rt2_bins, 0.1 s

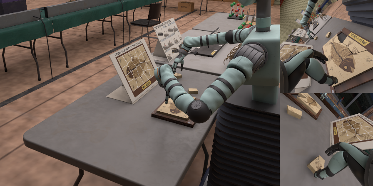R 562 -318 51, 0 0 -100, 38 93 0, 61, tips 13 2 105, 18 76 106, 4 76 106. L 420 202 100, 0 0 -100, -22 98 0, 55, tips 12 -5 104, 18 -73 106, 3 -73 105. Base. Camera -56 1443 771, 41 -80 -44, -88 -47 2

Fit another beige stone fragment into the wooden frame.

0 128 128 128 128 128 128 60 128 128 128 128 128 128 128 128 128 131 137 128 128 128 150 80 128 128 128 128 128 128 128 128 128 128 128 128
